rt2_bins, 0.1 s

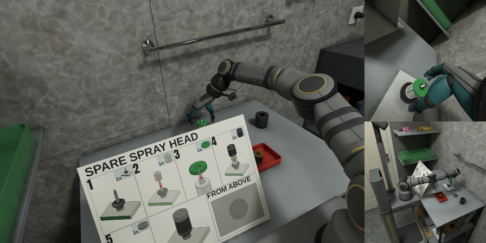R 627 33 110, 0 1 -100, 29 96 1, 70, tips 13 -2 104, 18 81 105, 3 81 105. Base. Camera 4 336 575, 79 -28 -55, -40 -91 -10

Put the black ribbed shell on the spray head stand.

0 128 128 132 128 128 128 34 128 128 128 128 128 128 128 128 128 128 128 128
